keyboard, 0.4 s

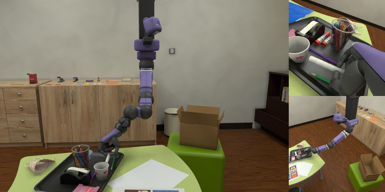R -170 489 951, 7 92 -38, -100 8 0, 0, tips 18 38 104, 19 60 104, 7 33 77, -8 29 69, -17 31 61. Base. Camera 1187, 0 20 98, 100 1 0

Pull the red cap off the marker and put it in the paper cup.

> d36 r16 w21 k3 q18 j5 thumb 0 3 -2 index 1 -4 -3 middle 0 0 -4 ring 0 0 -3 little 0 0 -3
